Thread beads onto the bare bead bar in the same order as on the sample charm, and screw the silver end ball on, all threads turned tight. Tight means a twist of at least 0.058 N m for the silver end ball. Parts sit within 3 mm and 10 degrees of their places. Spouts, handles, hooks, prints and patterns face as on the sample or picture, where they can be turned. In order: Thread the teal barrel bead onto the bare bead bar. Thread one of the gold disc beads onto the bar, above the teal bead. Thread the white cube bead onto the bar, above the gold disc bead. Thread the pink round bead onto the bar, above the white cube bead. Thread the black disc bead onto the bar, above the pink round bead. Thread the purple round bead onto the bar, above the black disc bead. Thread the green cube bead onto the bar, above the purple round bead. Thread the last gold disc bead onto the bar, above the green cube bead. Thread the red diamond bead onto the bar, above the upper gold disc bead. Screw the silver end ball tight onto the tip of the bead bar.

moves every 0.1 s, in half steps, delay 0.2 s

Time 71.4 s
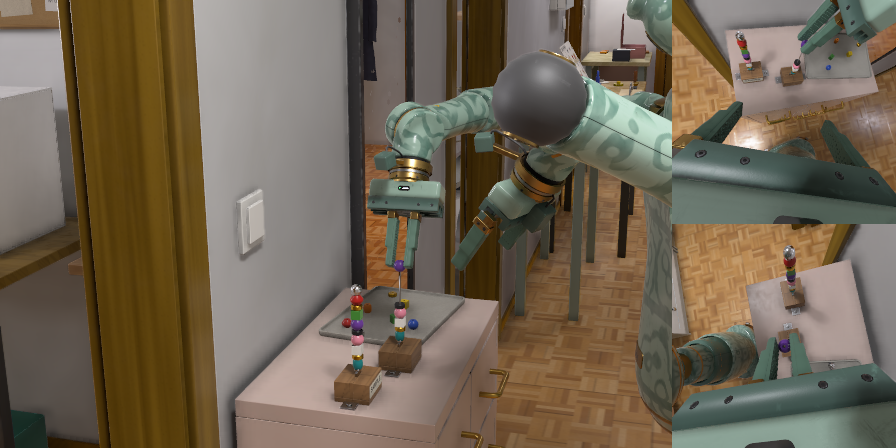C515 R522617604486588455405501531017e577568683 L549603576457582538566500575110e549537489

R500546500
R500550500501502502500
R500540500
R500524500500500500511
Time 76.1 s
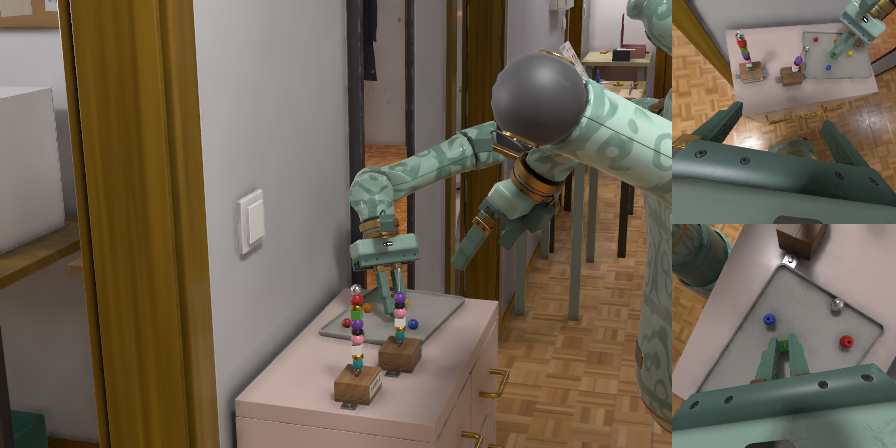C515 R524650647516588456406500466014e582581688 L548603576457582538566500575110e549537489

R499414448499532498500
R498422436500534500500e507466507
R498424432498534501500e501466502
R499428426497534499500
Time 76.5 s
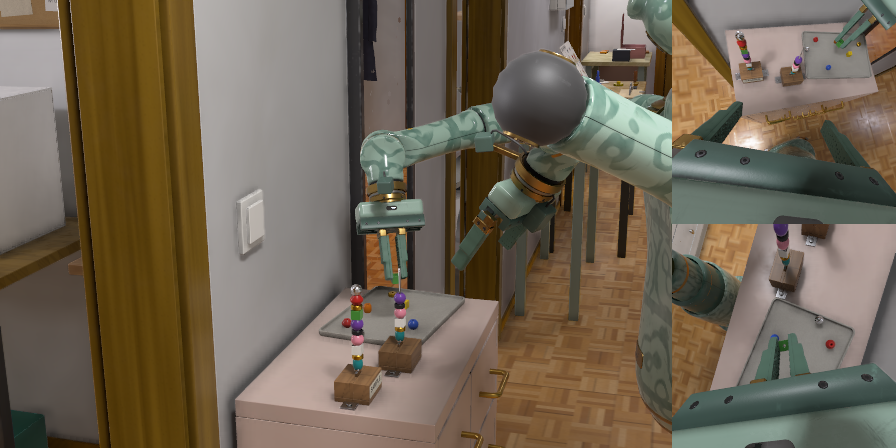C515 R524634641508588454401500483014e586574692 L549603576457582538566500575110e549537489

R499432423497534499500
R498446417499532498500
R498458415500532500500
R499482419498526501500
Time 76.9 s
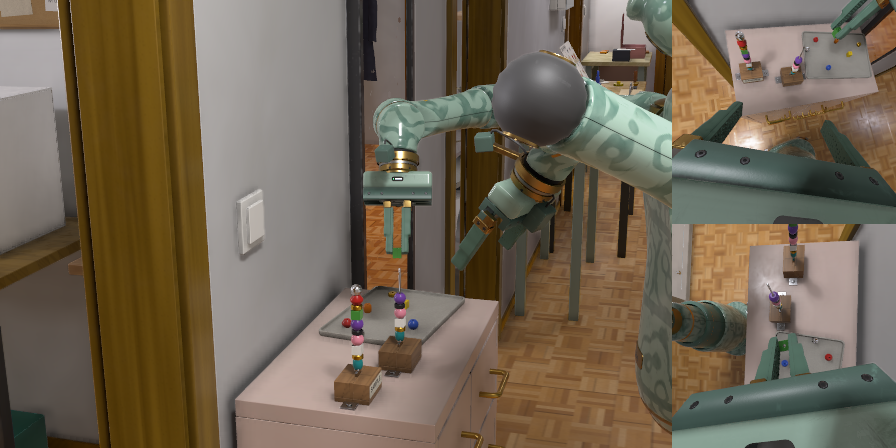C515 R523617624495589454401500512014e585567691 L549603576457582538566500575110e549537489

R499502431498518501500
R500514457
R500514478
R502508492
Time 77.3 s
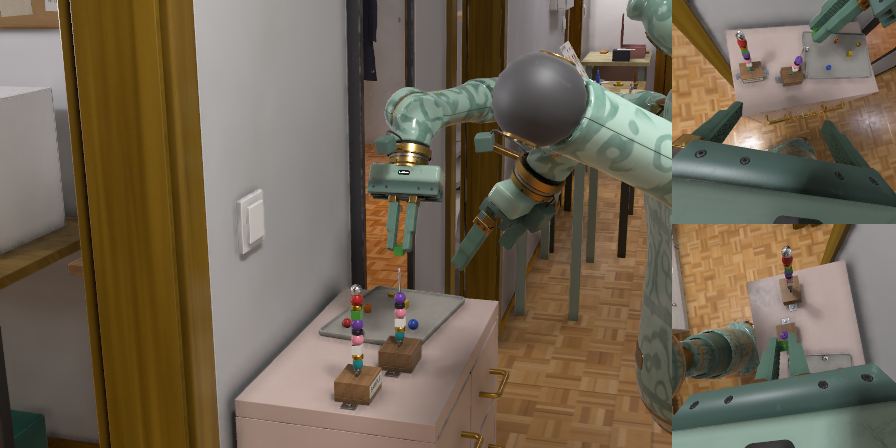C515 R523612607486589456405500530014e579565685 L549603576457582538566500575110e549537489

hold
R500500500500502500500
hold
hold
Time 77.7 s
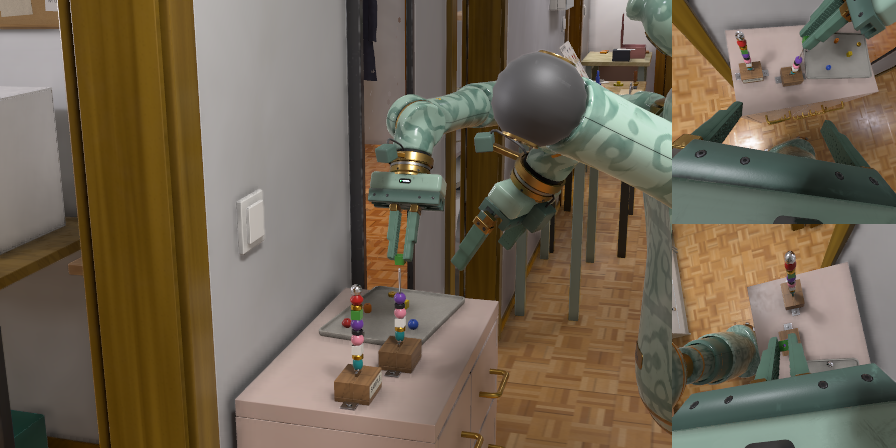C515 R522614604486588456405500531014e578566683 L549603576457582538566500575110e549537489

hold
R503500501
R502502499
R500506500
R500510500
R500510500
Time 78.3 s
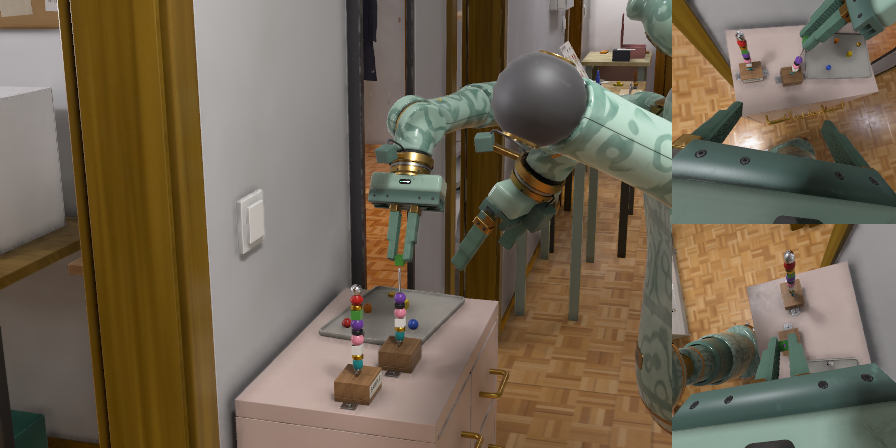C515 R522615604485588456405500532014e578566683 L549603576457582538566500575110e549537489

R502508499
R502504499
hold
hold
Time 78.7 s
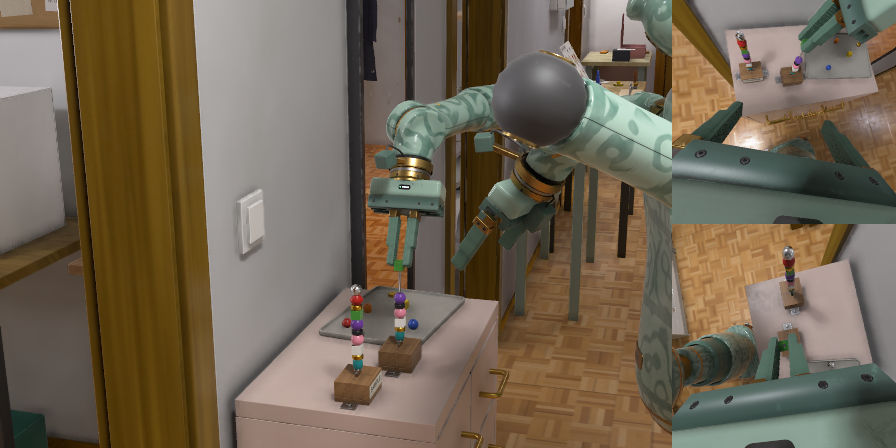C515 R522617604485588456405500532014e577567683 L549603576457582538566500575110e549537489

R501510502
R501522502
R500532500
R502534499
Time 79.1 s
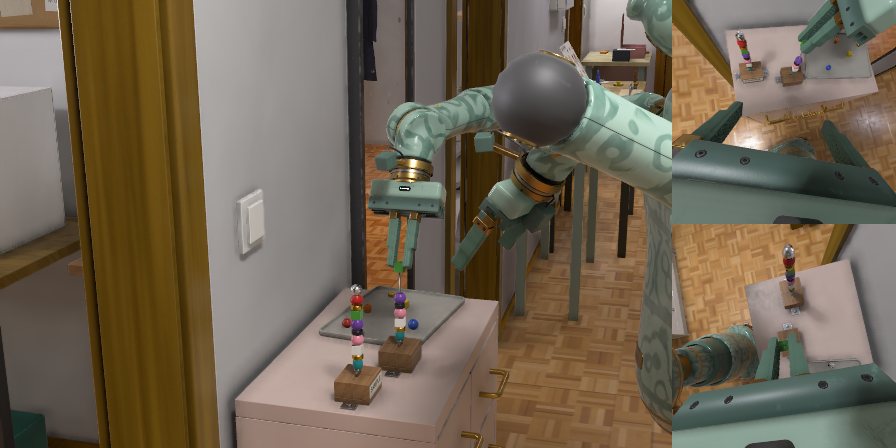C515 R522618604485588456405500532014e577568683 L549603576457582538566500575110e549537489

R502528499
R502516499500500500510
R500506500
hold
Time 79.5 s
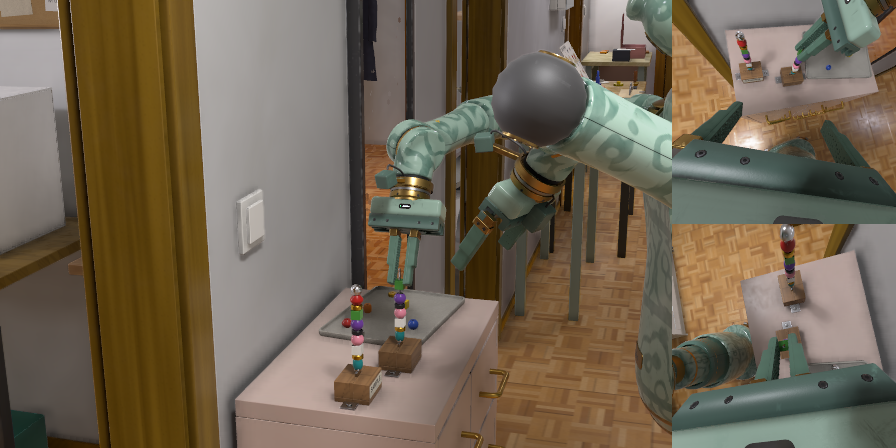C515 R522625604485588456405500532014e577571683 L549603576457582538566500575110e549537489

hold
R502498503
R508496519
R514496539
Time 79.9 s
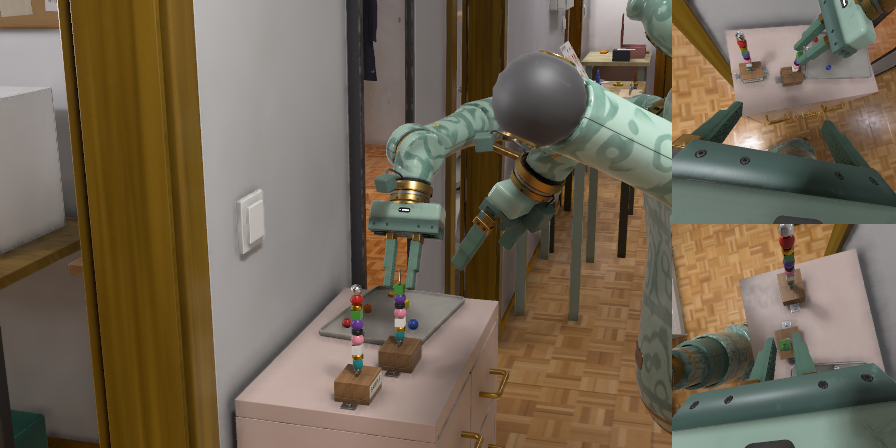C515 R522626604485588456405500532024e577572683 L549603576457582538566500575110e549537489

R518498567500500500503
R518502592
R510512602
R503522602
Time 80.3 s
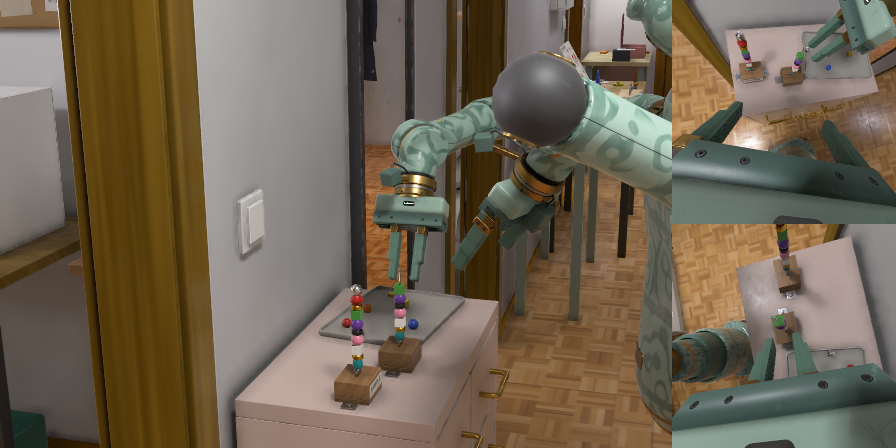C515 R525625615485588456405500532027e583572689 L549603576457582538566500575110e549537489

R497526600
R497526600
R497526600
R497526600e530500516
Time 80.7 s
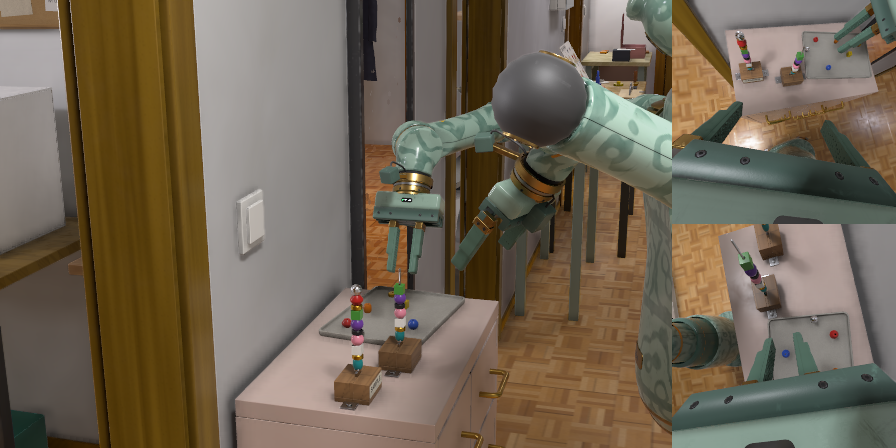C515 R525630637485588455405501532027e594574698 L549603576457582538566500575110e549537489

R497526600
R495526602
R497530600
R498532598
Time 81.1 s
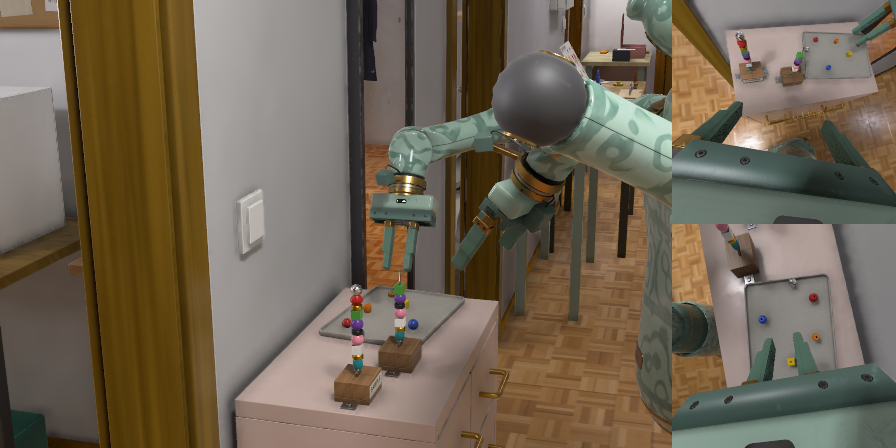C515 R524636659485588455405501532027e601575701 L549603576457582538566500575110e549537489

R497538579
R497542557
R499538532
R501528512503500501500
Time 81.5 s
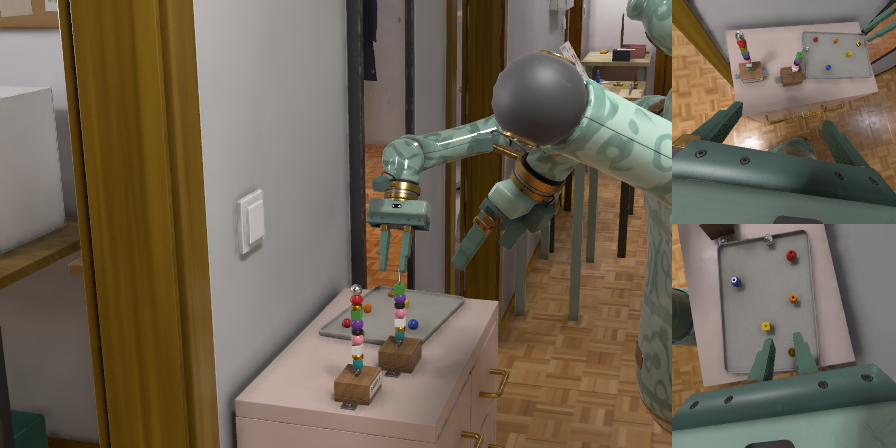C515 R524644678485588455405501532027e602578702 L549603576457582538566500575110e549537489

R501514502
hold
hold
hold
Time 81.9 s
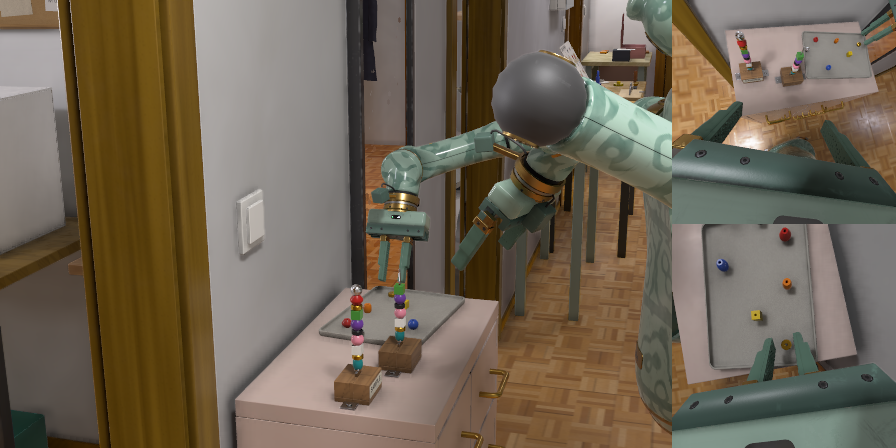C515 R524649681485588456405500532027e601580701 L549603576457582538566500575110e549537489

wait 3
R502512499
R503526498
R502528496
R502522499
R500510500
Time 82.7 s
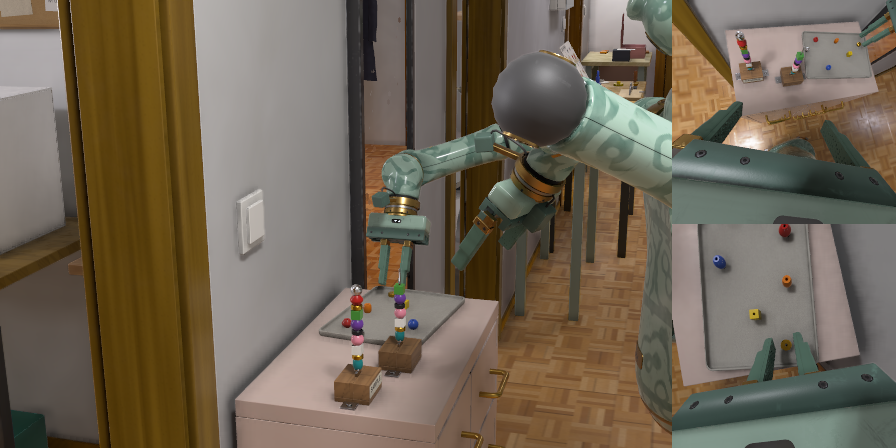C515 R524651680485588456405500532027e601581701 L549603576457582538566500575110e549537489

hold
hold
R502500499500500500486
hold
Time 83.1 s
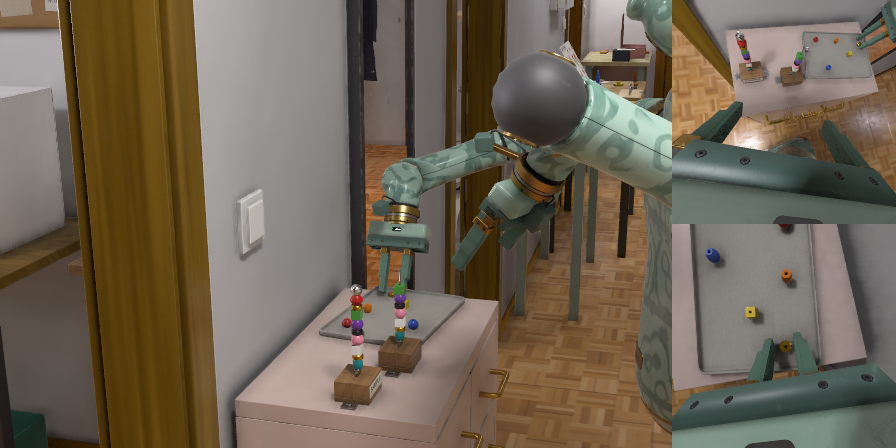C515 R524654680485588456405500532027e600583700 L549603576457582538566500575110e549537489

hold
R500500500500500500496
R500496500500500500496
R500480500
R501458497
